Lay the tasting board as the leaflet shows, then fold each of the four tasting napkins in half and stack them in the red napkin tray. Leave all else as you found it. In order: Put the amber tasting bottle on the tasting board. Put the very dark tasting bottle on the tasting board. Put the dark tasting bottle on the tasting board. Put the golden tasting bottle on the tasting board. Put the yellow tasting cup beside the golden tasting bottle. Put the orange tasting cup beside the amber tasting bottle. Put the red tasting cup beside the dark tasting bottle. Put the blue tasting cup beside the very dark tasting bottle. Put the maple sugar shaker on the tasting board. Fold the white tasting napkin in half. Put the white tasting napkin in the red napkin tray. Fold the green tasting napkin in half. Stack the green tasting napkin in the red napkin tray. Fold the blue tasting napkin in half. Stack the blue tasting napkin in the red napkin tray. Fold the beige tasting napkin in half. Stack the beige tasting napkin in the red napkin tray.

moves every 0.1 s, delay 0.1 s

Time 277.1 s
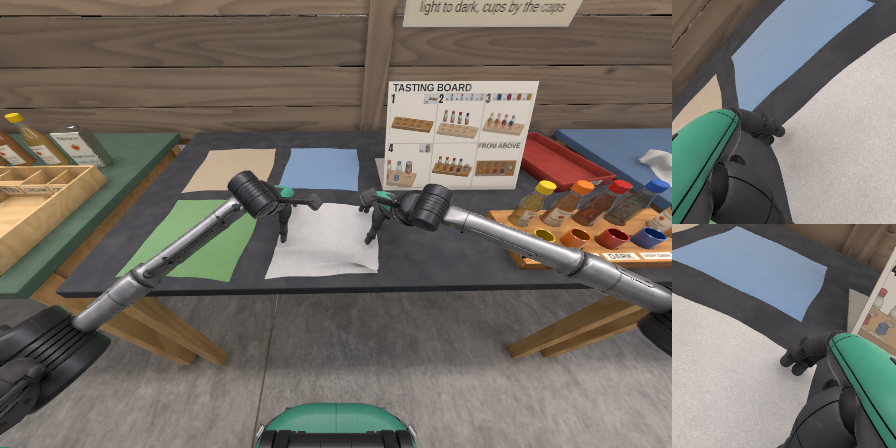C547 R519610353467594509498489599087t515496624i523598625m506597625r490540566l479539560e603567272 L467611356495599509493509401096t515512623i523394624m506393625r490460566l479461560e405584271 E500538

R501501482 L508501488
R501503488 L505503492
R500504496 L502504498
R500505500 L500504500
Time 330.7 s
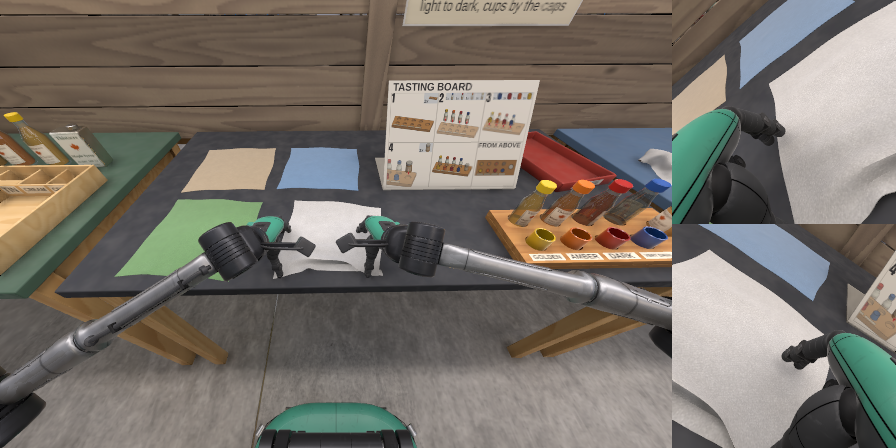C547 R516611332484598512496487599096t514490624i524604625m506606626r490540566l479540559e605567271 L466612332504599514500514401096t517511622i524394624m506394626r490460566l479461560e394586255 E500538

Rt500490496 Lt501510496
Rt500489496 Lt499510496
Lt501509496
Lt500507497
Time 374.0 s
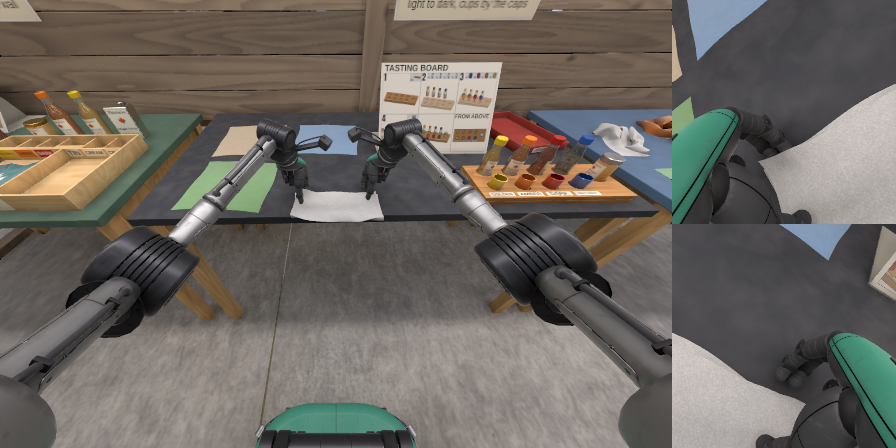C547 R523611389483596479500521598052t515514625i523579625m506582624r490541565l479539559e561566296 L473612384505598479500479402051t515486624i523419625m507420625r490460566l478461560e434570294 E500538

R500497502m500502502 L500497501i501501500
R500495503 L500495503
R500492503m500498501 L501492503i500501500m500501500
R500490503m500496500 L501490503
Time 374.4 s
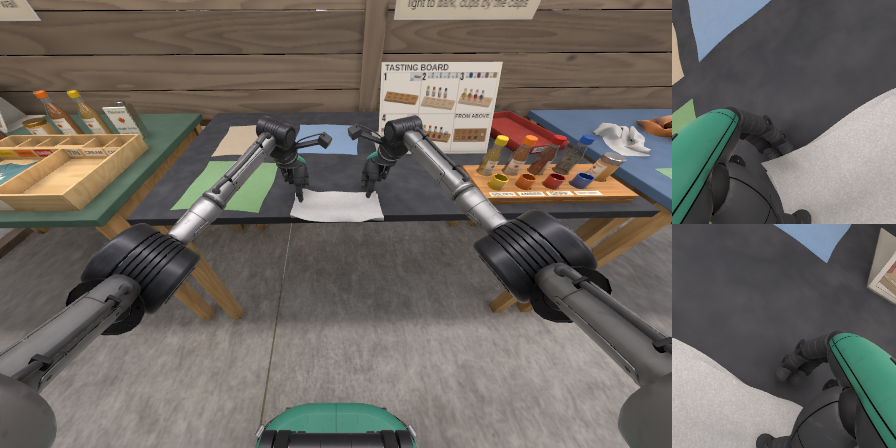C547 R523610389483596479499521598053t515514625i523579625m506584626r490540566l479539559e561565296 L473611385505598479500479402051t515486624i524420625m507419626r490460566l478461560e434570294 E500538

R500489501501500500500 L500489502501500500500
R500487499503500500500m500498499 L500487500503500500500m500501500
R500486497504500500500 L500485499504500500500
R500487495505500500500m500499500 L500487498504500500500e490501498
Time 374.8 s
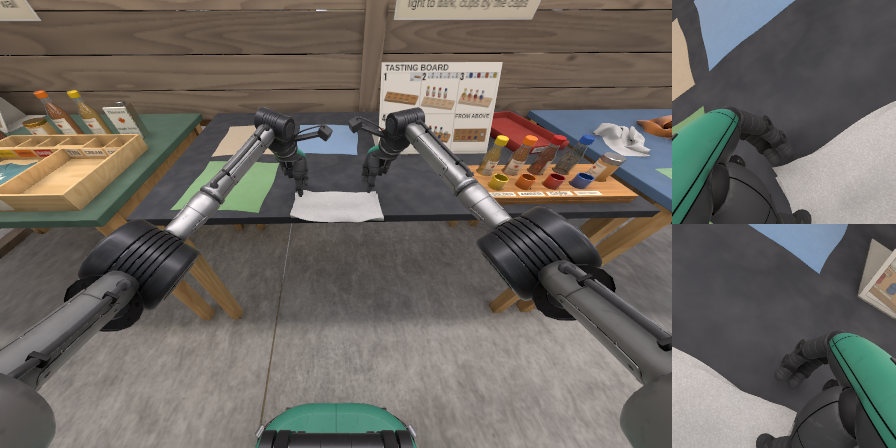C547 R523605390483597482500518598051t515514625i523579625m506580625r490540566l479539559e562564296 L474606385505598482500482402050t515486624i523421625m507420625r490460566l478461560e434568295 E500538

R500490495504500500500 L500491497503500500500
L500495498502500500500
hold
hold
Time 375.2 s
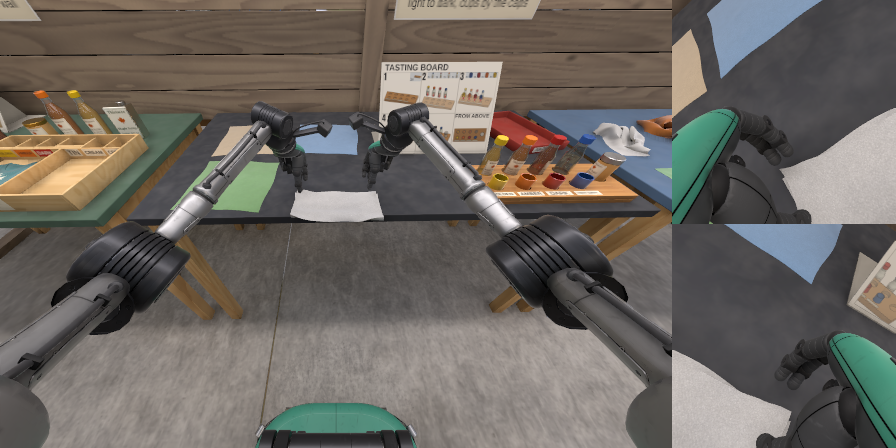C547 R523601389483598486500514599050t515514625i523579625m506579625r490540566l479539559e565566295 L473602385505599486500486401050t515486624i523421625m507421626r490460566l478461560e431569294 E500538

hold
R500498492503500500500 L500498493503500500500
R501496484507500500500e523515487 L500496486507500500500
R502496479509500500500e528518483 L500495481509500500500
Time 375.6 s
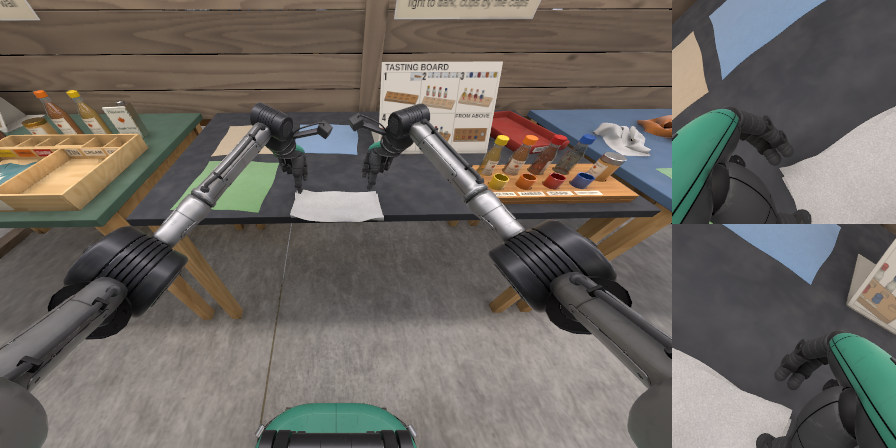C547 R523601386483598489500511599050t515514625i523579625m506579625r490540566l479539559e567568293 L474602383505599489500489401050t515486624i523421625m507421626r490460566l478461560e430570293 E500538

R501495477510500501500 L501494480510500500500
R500496476511500501500 L501496479511500501500
R500496476511500500500 L501497479511500500500
R501498475512500500500 L501498478512500500500
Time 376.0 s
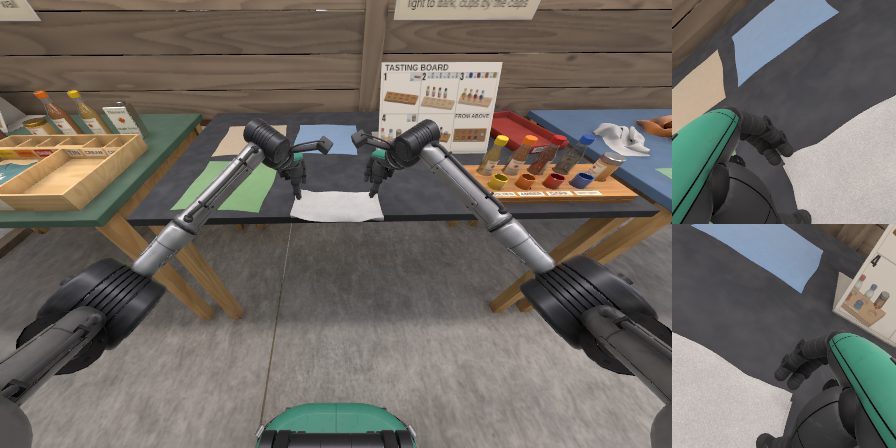C547 R523599377483598505500495600050t515514625i523579625m506579625r490540566l479539559e579576285 L474600375505600505500505400050t515486624i523421625m507421626r490460566l478461560e421578286 E500538

R501499475513500500500 L501498477513500500500
R501500475514500500500 L501500476514500500500
R500501476515500501500 L501501477515500500500
R500503477515500501500 L500503478515500500500
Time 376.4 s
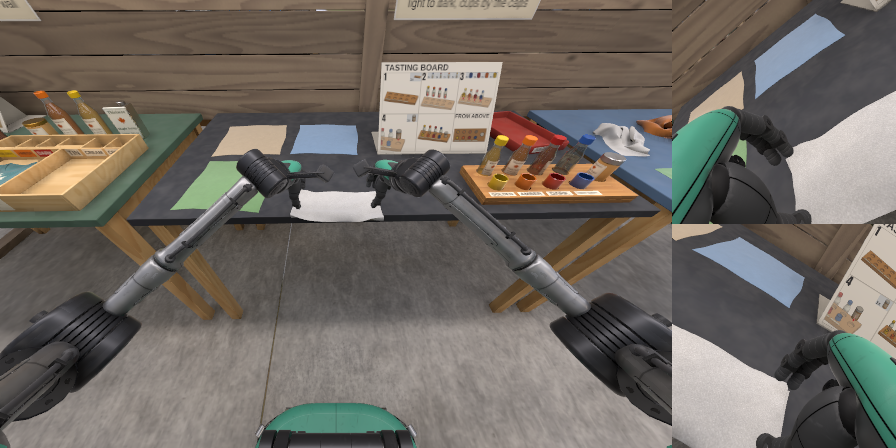C547 R524599368483595525500475597050t515514625i523579625m506579625r490540566l479539559e588583274 L474600366505597525501525403050t515486624i523421625m507421626r490460566l478461560e413585276 E500538

R500504478514500500500 L500505479515500500500e483510475
R501506479514500500500e514509473 L501506480514500500500
R500507481514500500500e512508473 L500506482514500500500
R500507483514500500500 L500507484514500500500
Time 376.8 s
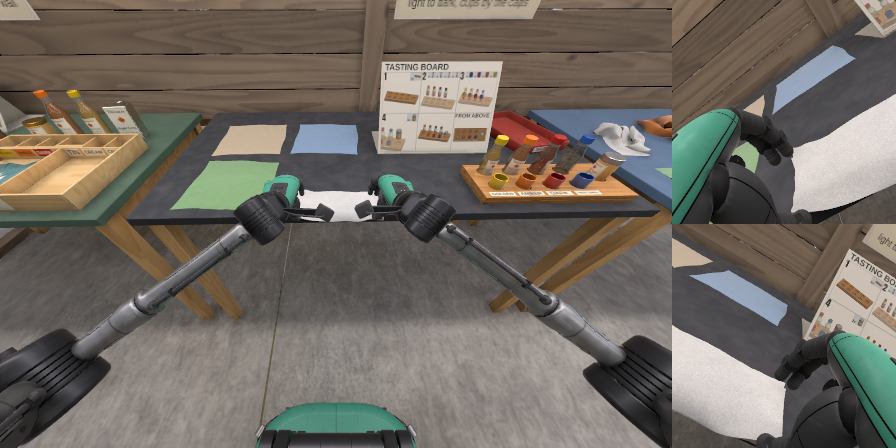C547 R524600359483588545500454589050t515514625i523579625m506579625r490540566l479539559e595588262 L474601358505589546501546411050t515486624i523421625m507421626r490460566l478461560e406589265 E500538

R500507486513500500500 L500507487513500501500
R500507489513500500500 L501508490512500501500
R501508493512500500500 L500508493512500500500
R501508495511500500500 L500508495512500500500
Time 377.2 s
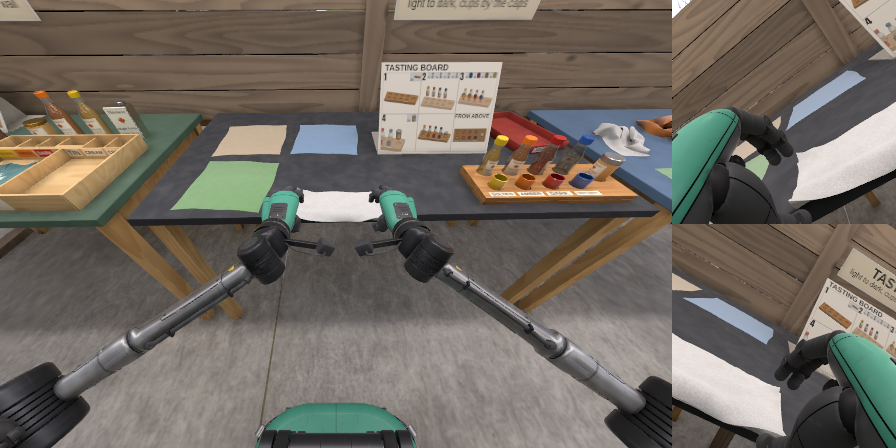C547 R523603354482577561500438578050t515514625i523579625m506579625r490540566l479539559e596592251 L474604354505578562500562422050t515486624i523421625m507421626r490460566l478461560e403593256 E500538

R500508497511500500500 L500508496511500500500
R500509497510500500500 L500509497510500500500
R500509498510500500500 L500509498509500500500
R500509499509501500500e491509487 L500509499509500500500
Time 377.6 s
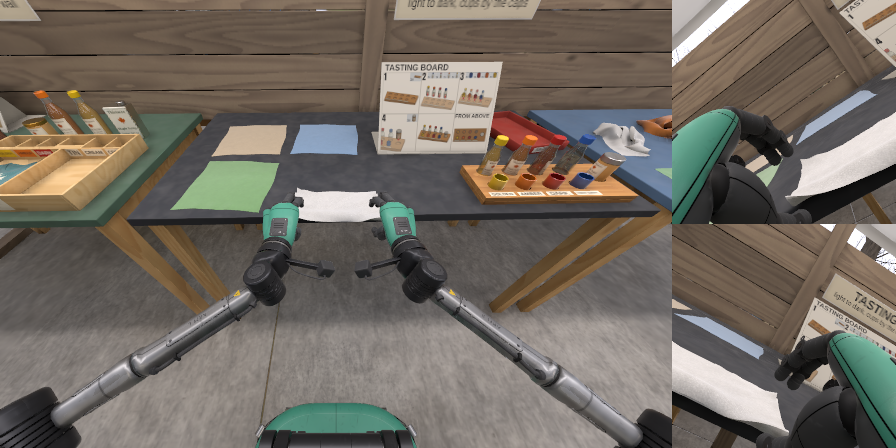C547 R524606353482567572499426568050t515514625i523579625m506579625r490540566l479539559e594596243 L474607353505568574500574432050t515486624i523421625m507421626r490460566l478461560e403596250 E500538

R500510499508501500500e491508488 L500509499509500500500
R501509499508500500500 L500510499508500500500
R501509498508500500500 L500509499507500500500
R500509499507500500500 L500509499507500500500
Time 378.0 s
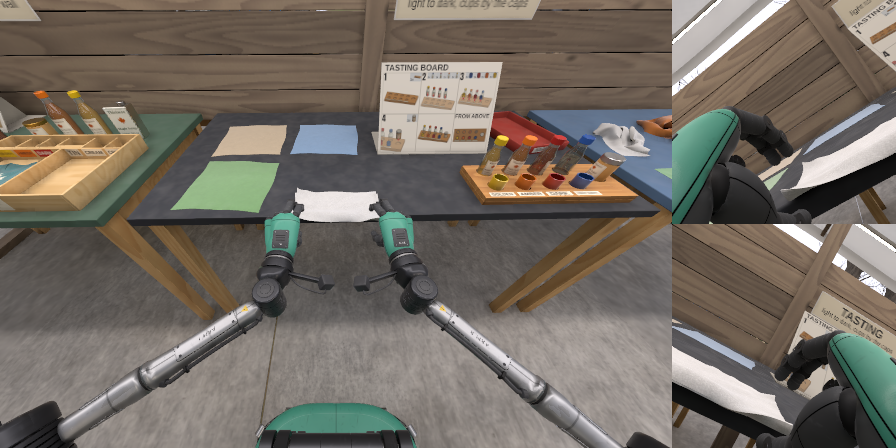C547 R524609353483557580500419558050t515514625i523579625m506579625r490540566l479539559e590600238 L474610352505558581500581442050t515486624i523421625m507421626r490460566l478461560e405598246 E500538

R500509499506500500500 L500508499507500500500
R500509499506500500500 L500509499506500500500
R500509499507500500500 L500509499506500500500
R500510500507501500500 L500510499507499500500
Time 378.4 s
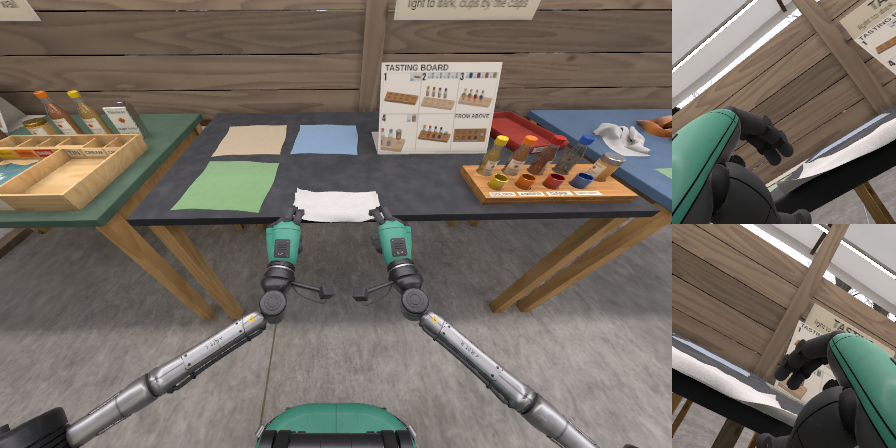C547 R524613353482549585500413550050t515514625i523579625m506579625r490540566l479539559e587602235 L474614352505550586500587450050t515486624i523421625m507421626r490460566l478461560e406599245 E500538

R500510500507500500500e495503502 L500511500508500500500
R500506499505500500500 L500507500
R499503499 L500502500
hold
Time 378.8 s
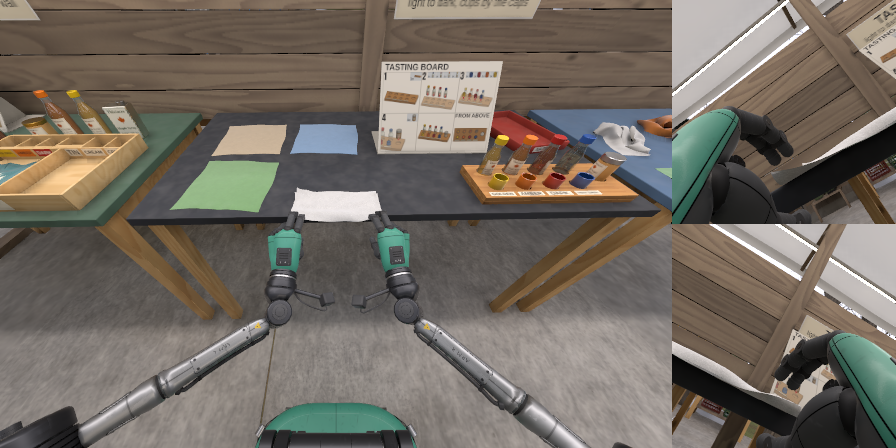C547 R524616352483542589500409543050t515514625i523579625m506579625r490540566l479539559e586603235 L474617352505543590500590457050t515486624i523421625m507421626r490460566l478461560e408600245 E500538

hold
R501499503499498501500 L500499502502497501500
R501498507499497502500 L501498505503494502500
R501497510498496502500 L503498507504492503500
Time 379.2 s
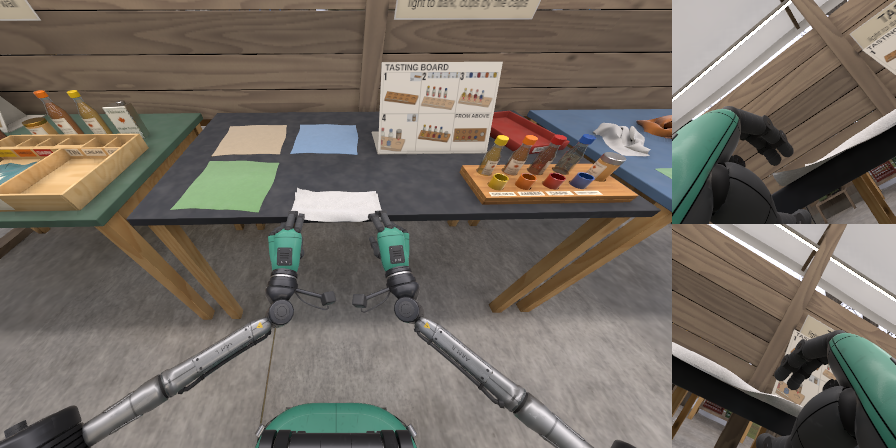C547 R524616353481542589500410543050t515514625i523579625m506579625r490540566l479539559e586602236 L474617353502541591501591459050t515486624i523421625m507421626r490460566l478461560e409600245 E500538

R501497511498495503500 L503497509505491504500
R501496511498495503500 L502497509505491504500
R501496511498495502500 L502497509504492503500
R501496511498496501500 L502497509503493502500
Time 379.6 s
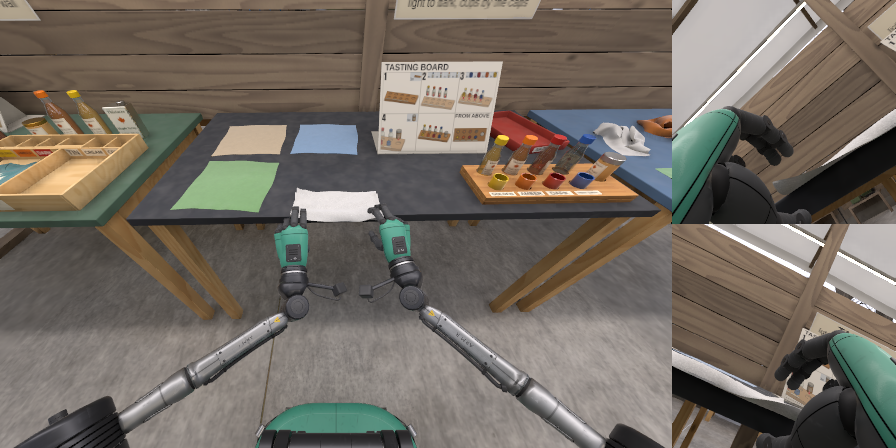C547 R524615358473544586500411546050t515514625i523579625m506579625r490540566l479539559e587601240 L475615356489535593500594465050t515486624i523421625m507421626r490460566l478461560e416603248 E500538

R501496509499497501500 L501496508503494502500
R500495508499498501500 L501496508502496502500
R500496508 L501496508501498501500
R500496508 L500496507
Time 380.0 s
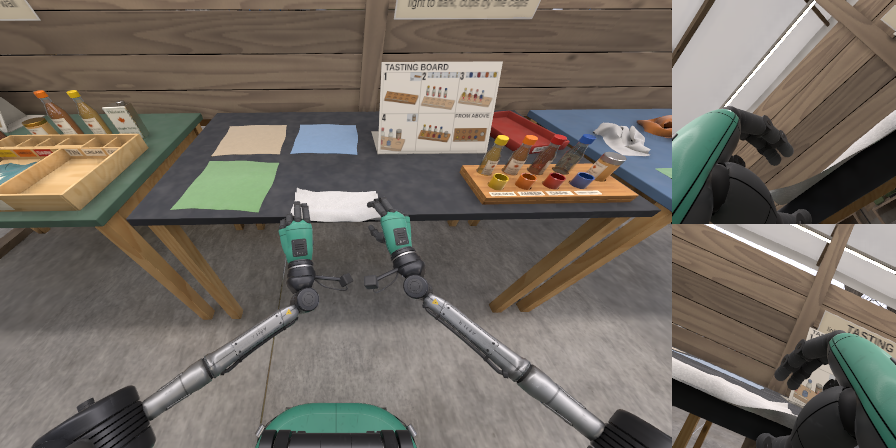C547 R524613362469545584500412547050t515514625i523579625m506579625r490540566l479539559e588600243 L475614360481531593500595469050t515486624i523421625m507421626r490460566l478461560e422604251 E500538

R500496507 L499496506
R499495506 L500495506
R500495505 L500495506
R500495504 L500495504
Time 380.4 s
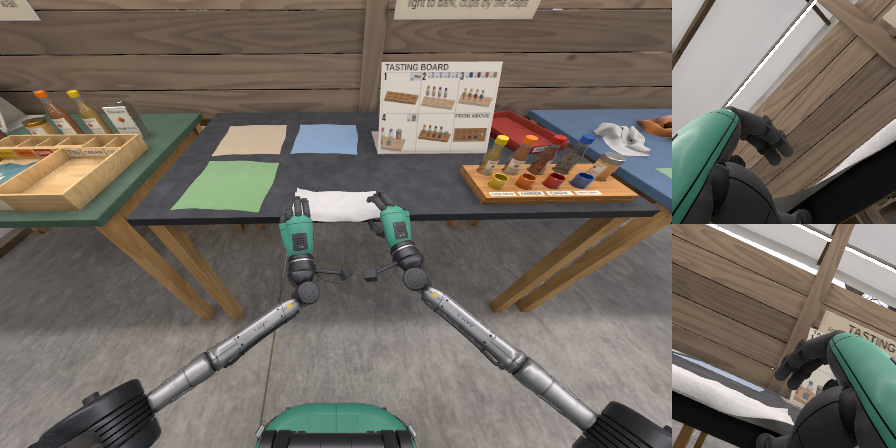C547 R524611365469545584500412547050t515514625i523579625m506579625r490540566l479539559e587600245 L475612363481531593500595469050t515486624i523421625m507421626r490460566l478461560e423604253 E500538

R500494502 L500495502
R500493501 L500494501
R500494501 L500493501
R500495500 L500494500
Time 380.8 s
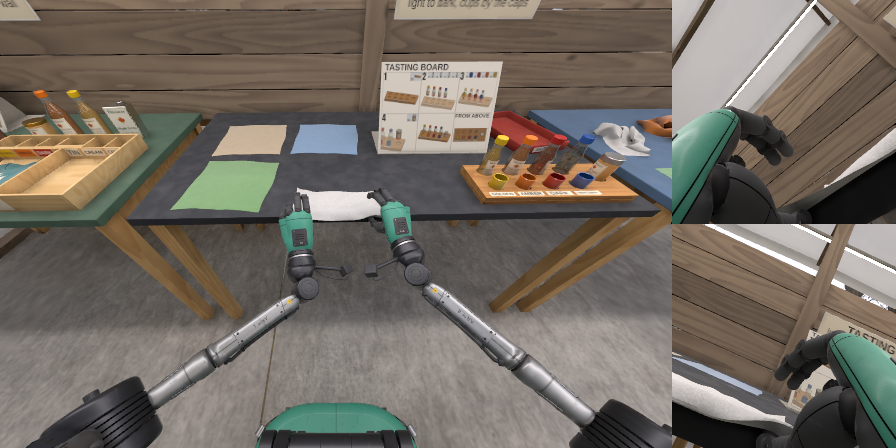C547 R524609366469545584500412547050t515514625i523579625m506579625r490540566l479539559e587600246 L475610364481531593500595469050t515486624i523421625m507421626r490460566l478461560e423604254 E500538

R500495500 L500495500
hold
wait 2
Rt500505500i500495500m500495500 Lt501495500i500505500m500505500
hold
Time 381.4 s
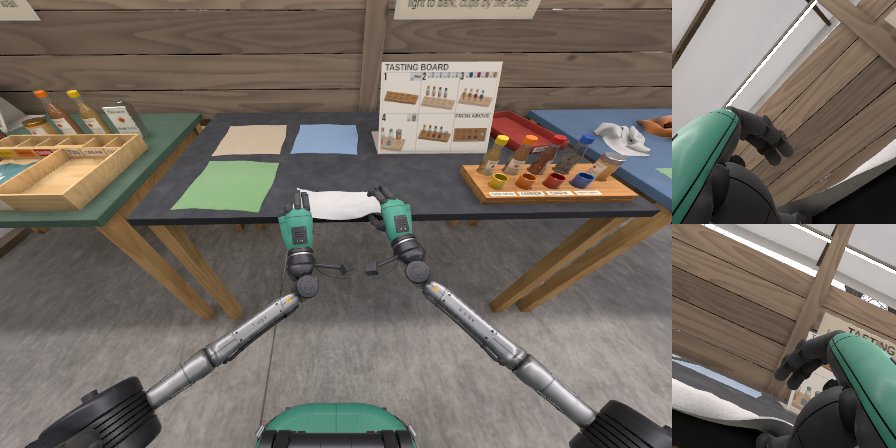C547 R524608366469545584500412547050t515514625i523579625m506579625r490540566l479539559e587600246 L475608364481531593500595469050t515486624i523421625m507421626r490460566l478461560e423604254 E500538

Ri500495500m500495500 L500500501i500505500m500505500
Rt500504500i500495500m500495500 Lt500495500i500504500m500505500
Rt500504500i500496500m500495500 Li500504500m500505500
Rt500504500i500496500m500495500 Lt500495500i500504500m500505500
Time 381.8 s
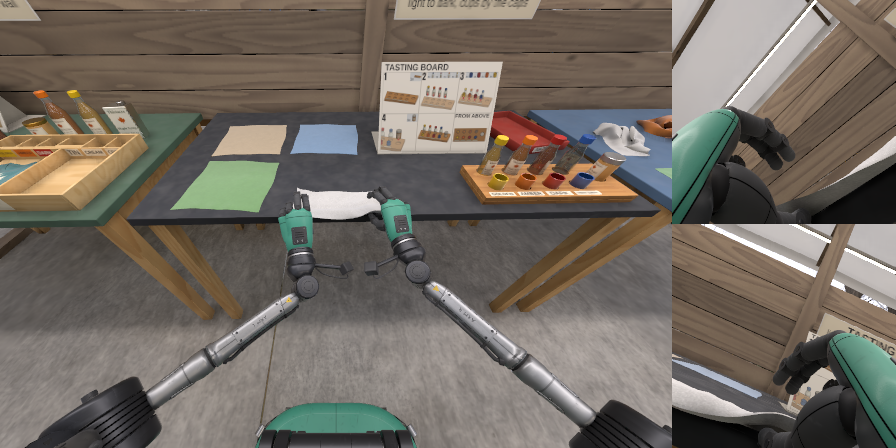C547 R524607366469545584500412547039t515519625i523573625m506573625r490540566l479539559e587600246 L475608364481531593500595469043t515485624i523427625m506427626r490460566l478461560e423604254 E500538

Rt500505500i500496500m500495500 Lt501494500i500504500m500505500
Rt500505500i500496500m500495500 Li500504500m500505500
Rt500505500i500496500m500495500 Lt501493500i500504500m500506500
Rt500505500i500496500m500495500 Lt501492500i500504500m500506500
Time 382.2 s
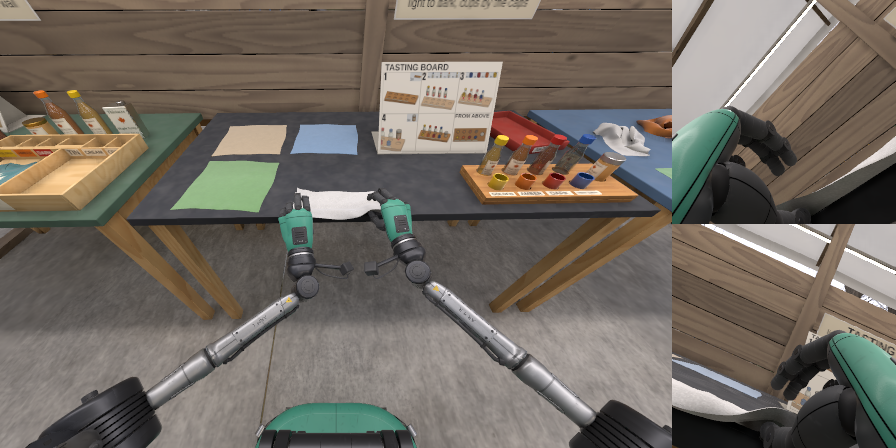C547 R524608366469545584500412547027t515525625i523568625m506566625r490540566l479539559e587600246 L475608364481531593500595468036t514484625i523432625m506433626r490460566l478461560e423604254 E500538

Rt500505500i500496500m500495500 Lt501491499i500504500m500506499
Rt500505500i500495500m500495500 Lt501491499i500504500m500506500
Rt500505500i500495500m500495500 Lt501490499i500504500m500505500
Rt500506500i500495500m500495500 Li500505500m500505500
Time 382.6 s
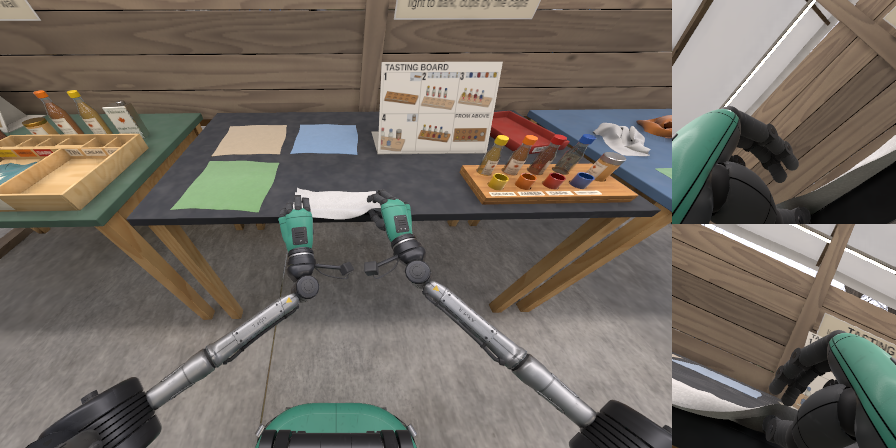C547 R524608366469545584500412547016t515531625i523563625m506560626r490540566l479539559e587600246 L475609364481531593500595468029t514483625i523437625m506441625r490460566l478461560e423604253 E500538

Rt500506500i500495500m500494500 Lt501490499i500505500m500505500
Rt500506500i500495500m500494500 Lt501489499i500505500m500505500
Rt500506500i500495500m500494500 Li500505500m500505500
Rt500506500i500495500m500494500 Lt501488499i500505500m500506500
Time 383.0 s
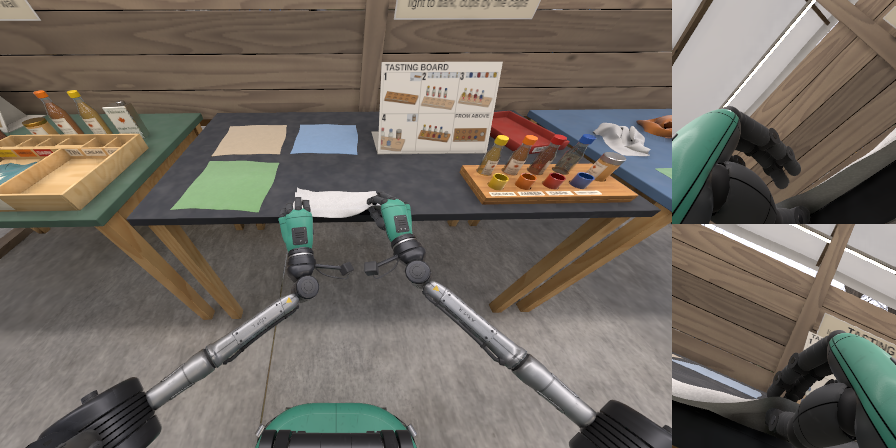C547 R524608366469545584500412547002t515538625i523556625m506553626r490540566l479539559e587600246 L475609364481531593500595468022t514482625i523443625m506447626r490460566l478461560e423604253 E500538

Rt500507499i500495500m500495499 Lt501487499i500505500
Rt500508498i500494499 Lt501487499i500505500
Rt500505498m500496498 Lt501485499i500506499
Rt501516494i498494497m499491495r500500499l500500499 Lt501485499
